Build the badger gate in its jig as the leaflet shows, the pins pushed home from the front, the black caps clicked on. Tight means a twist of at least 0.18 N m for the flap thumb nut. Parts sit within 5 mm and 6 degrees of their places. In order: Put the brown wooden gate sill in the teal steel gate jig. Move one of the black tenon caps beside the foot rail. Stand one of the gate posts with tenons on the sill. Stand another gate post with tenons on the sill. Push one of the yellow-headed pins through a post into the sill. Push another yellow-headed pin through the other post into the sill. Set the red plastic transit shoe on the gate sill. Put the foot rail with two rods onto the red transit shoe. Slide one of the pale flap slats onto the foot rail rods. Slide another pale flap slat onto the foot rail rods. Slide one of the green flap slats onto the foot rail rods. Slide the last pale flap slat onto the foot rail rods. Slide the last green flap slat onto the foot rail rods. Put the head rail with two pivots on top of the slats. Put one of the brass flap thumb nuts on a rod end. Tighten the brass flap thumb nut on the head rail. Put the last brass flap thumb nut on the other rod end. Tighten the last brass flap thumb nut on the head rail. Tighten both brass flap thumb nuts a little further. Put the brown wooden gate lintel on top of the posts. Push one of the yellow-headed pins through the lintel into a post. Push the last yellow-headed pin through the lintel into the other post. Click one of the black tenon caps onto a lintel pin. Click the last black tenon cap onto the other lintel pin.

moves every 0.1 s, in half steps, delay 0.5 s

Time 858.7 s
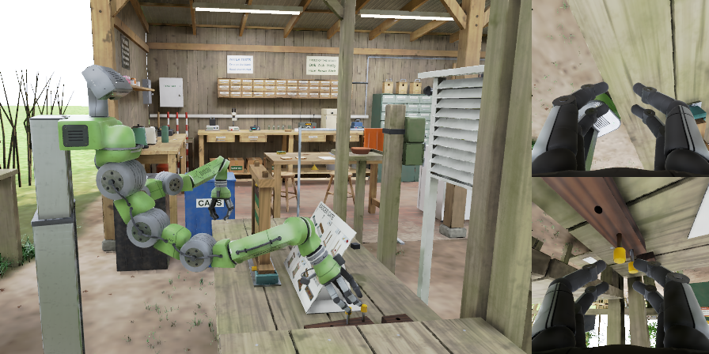C510 R565639534562577486522500597038t518473646i518526647m482527647r482474646e452611555 L447639755501600493598498480034t518525647i518475647m482475647r482525646e395587702

hold
Rt500505500i500495500m500495500r500504500
Rt500505500i500495500m500495500r500504500
Rt500505500i500495500m500495500r500504500
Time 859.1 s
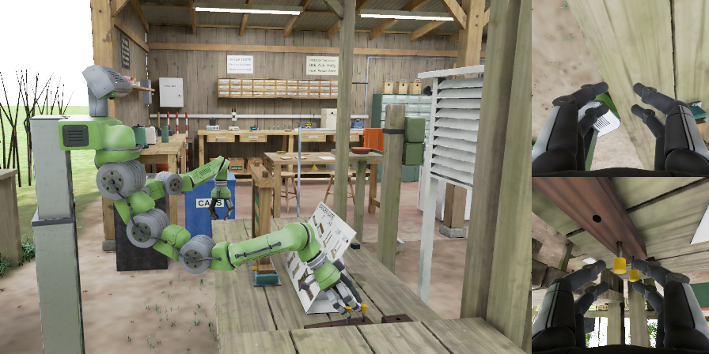C510 R565642534562577486522500597038t518473646i518526647m482527647r482474646e451612555 L447639755501600493598498480034t518525647i518475647m482475647r482525646e395587702

Rt500505500i500495500m500495500r500504500
Rt500505500i500495500m500495500r500504500
Rt500505500i500495500m500495500r500504500
Rt500505500i500494500m500495500r500504500
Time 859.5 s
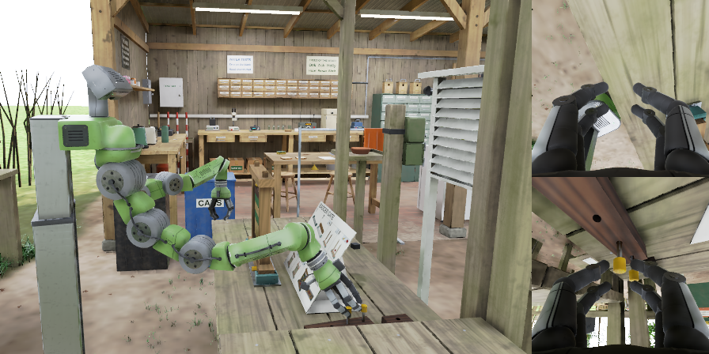C510 R565642534562577486522500597027t518478646i518521647m482522647r482478646e451612555 L447639755501600493598498480034t518525647i518475647m482475647r482525646e395587702

Rt500499500i500499500m500495500r500504501
Rm500495500r500504501
R498500500m500494500r500505500
Ri500500499m500494500r500506500
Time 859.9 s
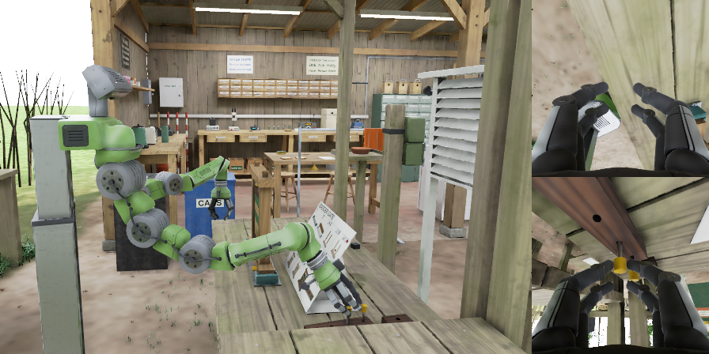C510 R565642534562577486522500597016t518484647i518516647m482516647r482482646e451612555 L447639755501600493598498480034t518525647i518475647m482475647r482525646e395587702

Rr500506499
Rm500497500r500506500
Rt500504499i500494498m500495498r500504498
Rt500509497i500486496m500488494r500511495
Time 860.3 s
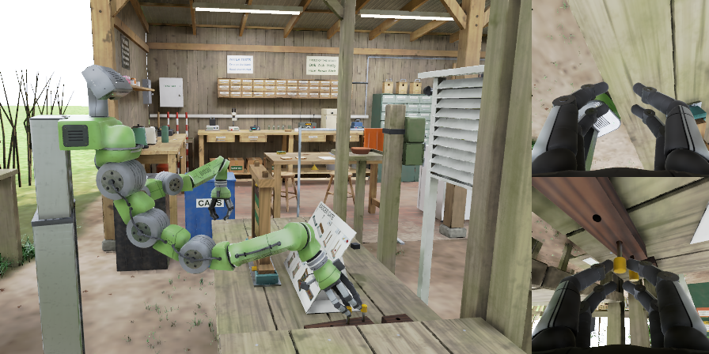C510 R565642534562577486522500597016t518484647i518516648m482510647r482487647e451612555 L447639755501600493598498480034t518525647i518475647m482475647r482525646e395587702

Rt500514494i500480491m500481489r500518490
R498492500t500514494i500480491m500480489r500519490 L484500508
R498484500t500514494i500480491 L457500519
R498470500t500514494 L431498532
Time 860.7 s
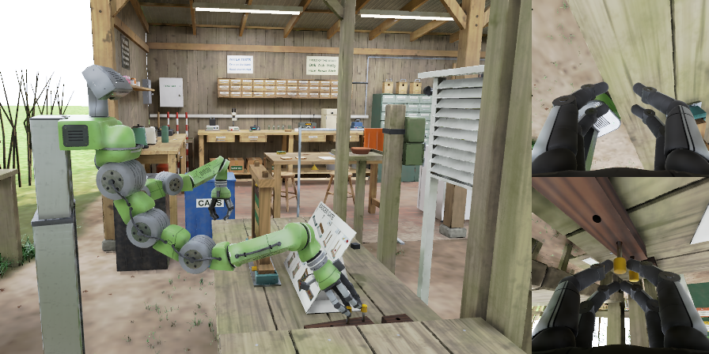C510 R565642534562577486522500597016t518484647i518516647m482506647r482492647e451612555 L447639755501600493598498480034t518525647i518475647m482475647r482525646e395587702

R498456500 L413498544
R496442500 L403498549
R496432502498500500500 L399498551
R486436514494494502500 L399500551
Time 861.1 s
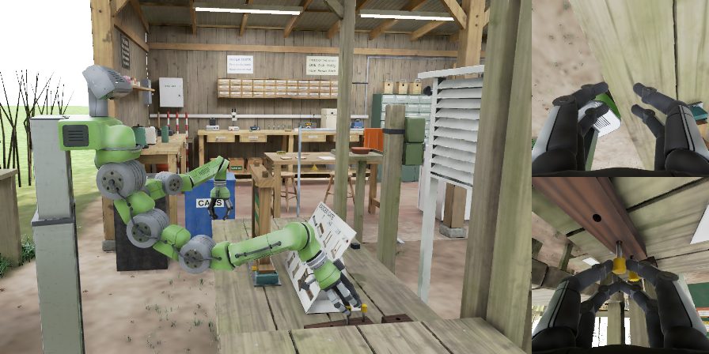C510 R565641534562577486522500597012t518485646i518513646m482504646r482493646e451612555 L444639756501600493598498480034t518525647i518475647m482475647r482525646e395587702

R467452533486484502500 L401500551
R451468547480476501500 L401498549e463502527
R445476555476474503500 L401498549e463504531
R442480558474472503500e482510518 L409498546e465496529
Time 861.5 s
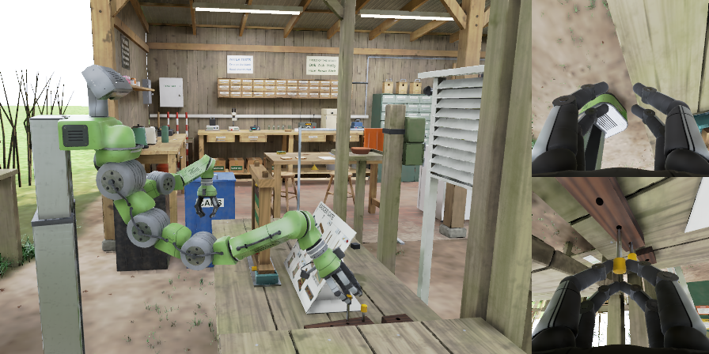C510 R564631534562577485522500597012t518485646i518513646m482504646r482493646e453609555 L426639766501600493598498480034t518525647i518475647m482475647r482525646e386587705

R442482558474470503500 L425498538
R442484556476472503500 L449500525
R442482556476472503500 L478498509
R442482556474470503500
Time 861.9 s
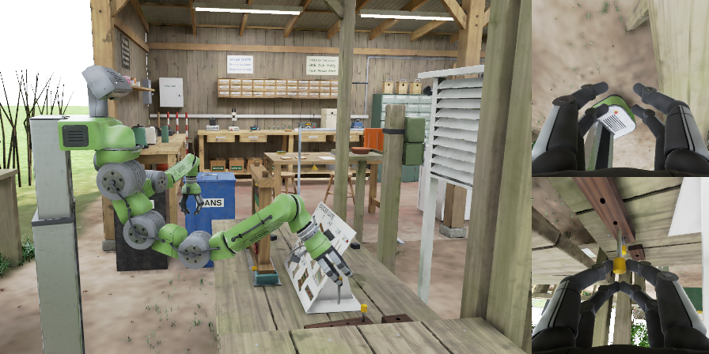C510 R557622542564576485509512599012t518485646i518513646m482504646r482493646e450609558 L404639778501600492598497480034t518525647i518475647m482475647r482525646e377587710

R442482556474470503500
R444482557476472503500
R444482557476472503500
R442482556474472503500
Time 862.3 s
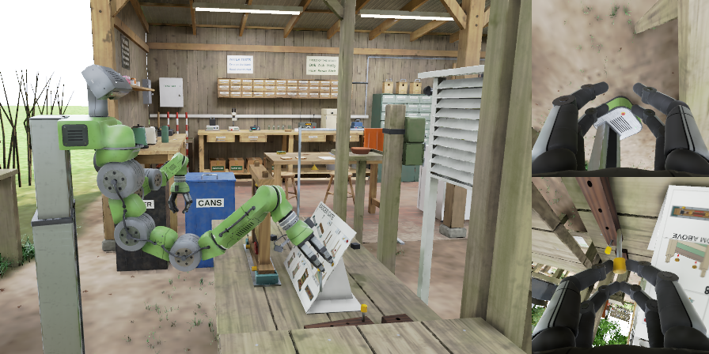C510 R545617555565574484488530595012t518485646i518513646m482504646r482493646e442614564 L390639785501600492598497480034t518525647i518475647m482475647r482525646e370586716

R442482556474472503500
R444482557474472503500
R444484557474472503500
R444484557474470503500
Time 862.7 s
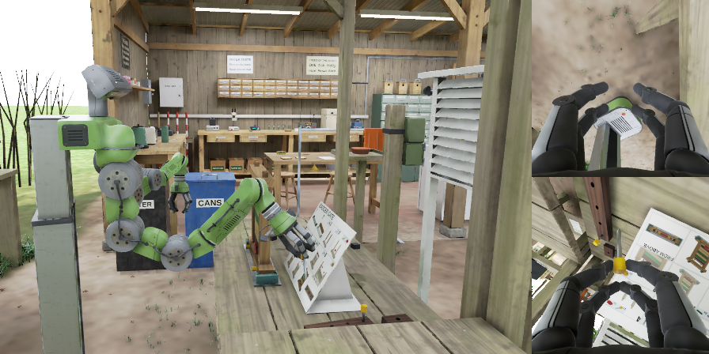C510 R533613568567573485468547582012t518485646i518513646m482504646r482493646e433616569 L390639785501600493598498480034t518525647i518475647m482475647r482525646e370586716

R444482557476470501500
R445482555476472501500
R445482555474472501500
R446482557474472503500
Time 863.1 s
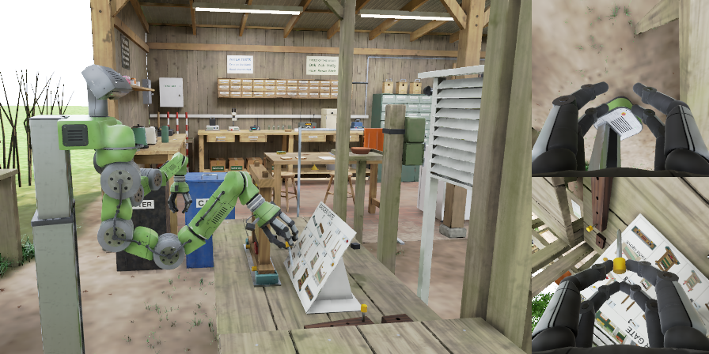C510 R521609581569571485451561563012t518485646i518513646m482504646r482493646e425617573 L390639785501600493598498480034t518525647i518475647m482475647r482525646e370586716

R446482557474474503500
R447482555476474501500
R447482555476472501500
R449482555476472501500
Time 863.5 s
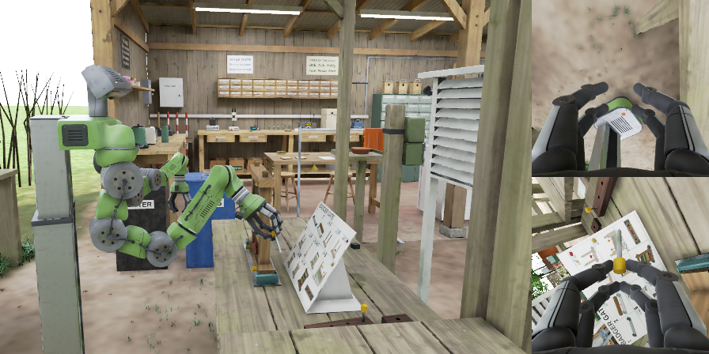C510 R509605594571569486439570538012t518485646i518513646m482504646r482493646e417616576 L390639785501600493598498480034t518525647i518475647m482475647r482525646e370586716

R448482557476472501500
R450480559474472501500
R452480557474472501500e491486526
R454480559476472501500e495488528
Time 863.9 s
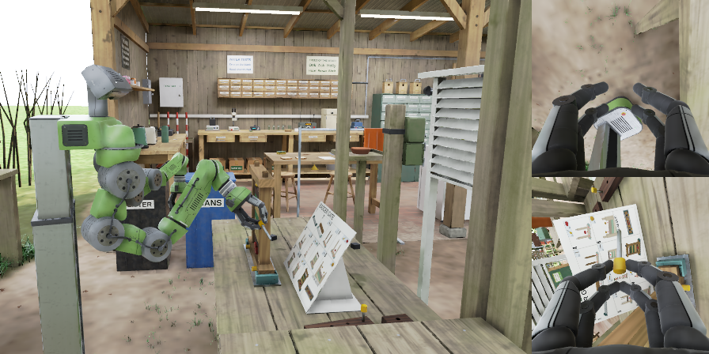C510 R497601607573567488433574510012t518485646i518513646m482504646r482493646e411613579 L390639785501600493598498480034t518525647i518475647m482475647r482525646e370586716

R458480561476472499500e497488534
R460478561474472499500
R462480561474472499500
R464480563476472501500e499484540
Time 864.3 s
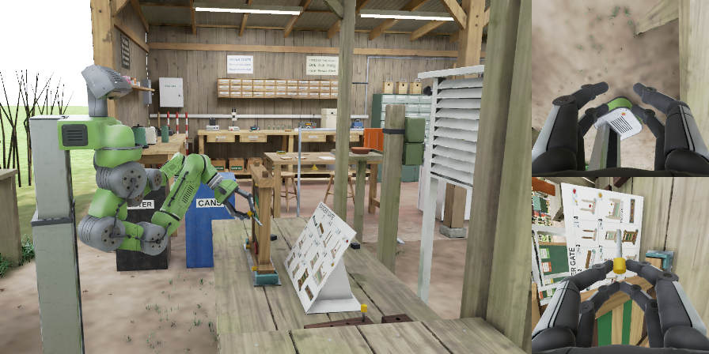C510 R486597621574566490433572481012t518485646i518513646m482504646r482493646e407609582 L390639785501600493598498480034t518525647i518475647m482475647r482525646e370586716

R466480563476472501500
R466478563476472499500
R468478563476472499500
R470480563476472499500
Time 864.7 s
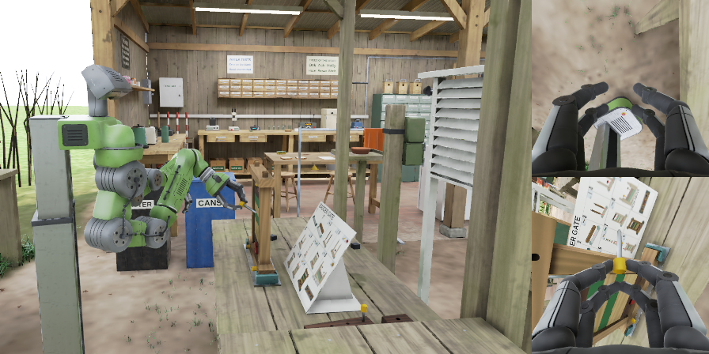C510 R478592635576565493440565454012t518485646i518513646m482504646r482493646e406606588 L390639785501600493598498480034t518525647i518475647m482475647r482525646e370586716

R470478563476472499500
R472478563476470499500
R474480563476470499500
R474480563476472497500
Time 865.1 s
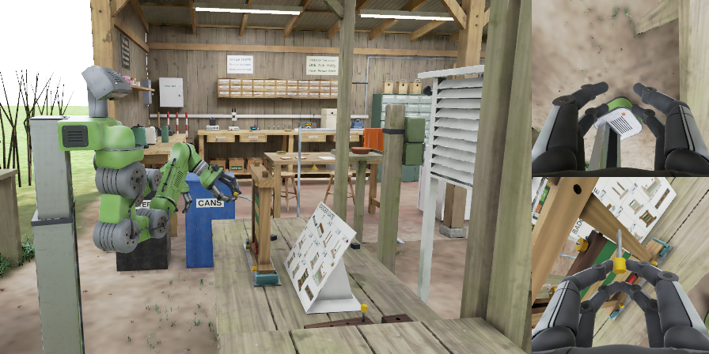C510 R471588650577564496452554431012t518485646i518513646m482504646r482493646e404601597 L390639785501600493598498480034t518525647i518475647m482475647r482525646e370586716

R476478563476472497500
R478478563478470499500
R482478564478470499500
R488478566476470499500
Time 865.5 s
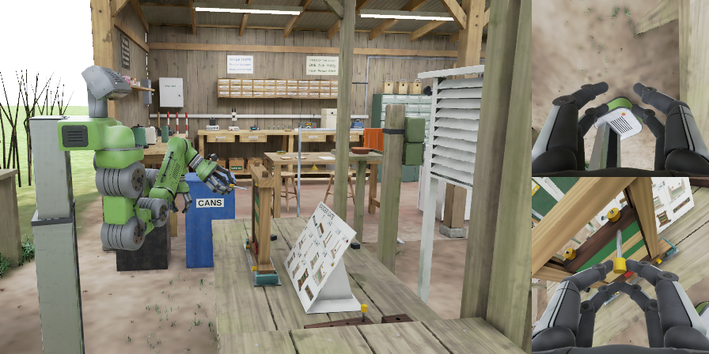C510 R465584664577564500469538413012t518485646i518513646m482504646r482493646e403594605 L390639785501600493598498480034t518525647i518475647m482475647r482525646e370586716

R494478566476470499500
R498480560480472497500
R501482550484478498500
R501488532490484500500
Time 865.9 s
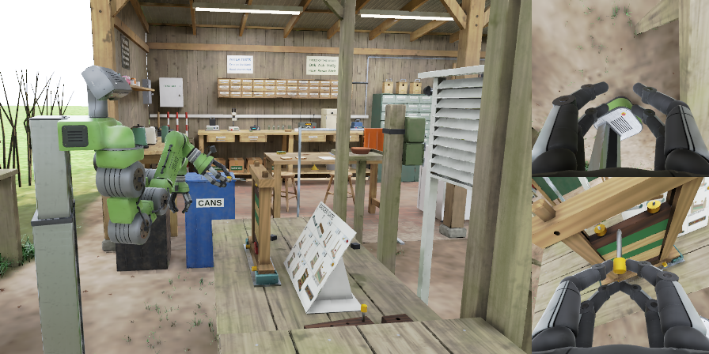C510 R460579679577564505488521403012t518485646i518513646m482504646r482493646e402586614 L390639785501600493598498480034t518525647i518475647m482475647r482525646e370586716

hold
R500498498 L498496496
R500498496
hold
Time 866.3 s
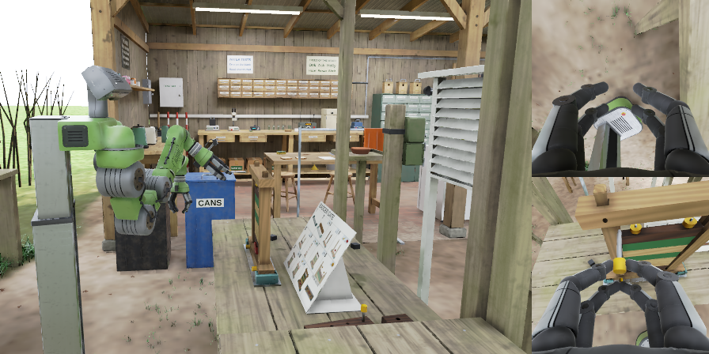C510 R459575694576564509509503400012t518485646i518513646m482504646r482493646e402577623 L390639785501600493598498480034t518525647i518475647m482475647r482525646e370586716

hold
hold
R500500494
hold
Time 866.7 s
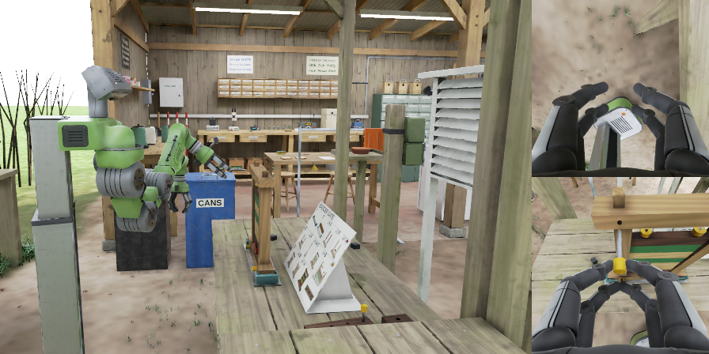C510 R459574697575565510514500401012t518485646i518513646m482504646r482493646e402575626 L390639785501600493598498480034t518525647i518475647m482475647r482525646e370586715

R500498496
hold
hold
R504498496
R510496496
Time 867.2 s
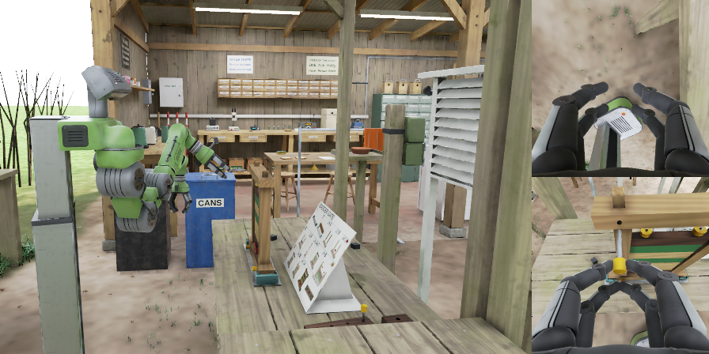C510 R460574697575565511514500401012t518485646i518513646m482504646r482493646e402575626 L390639785501600493598498480034t518525647i518475647m482475647r482525646e370586716

R516496498
R516498498
R516498498
R514496500
R510498498
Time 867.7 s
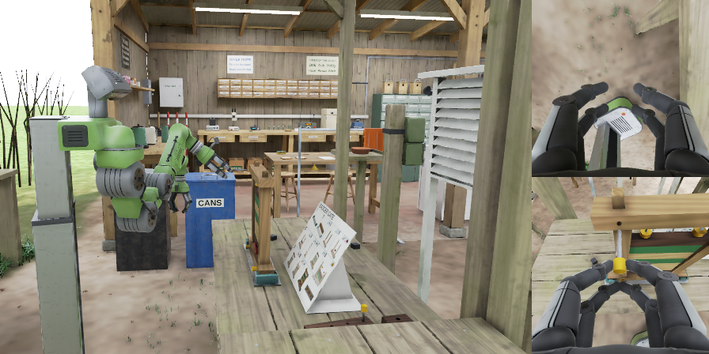C510 R460574697575565511514500401012t518485646i518513646m482504646r482493646e403575626 L390639785501600493598498480034t518525647i518475647m482475647r482525646e370586716

R508500498
hold
hold
hold
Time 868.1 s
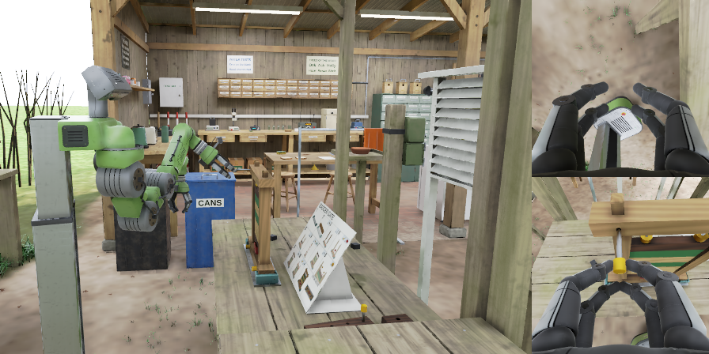C510 R464574697575565510514500401012t518485646i518513646m482504646r482493646e405575626 L390639785501600493598498480034t518525647i518475647m482475647r482525646e370586715

hold
hold
R498496496
hold
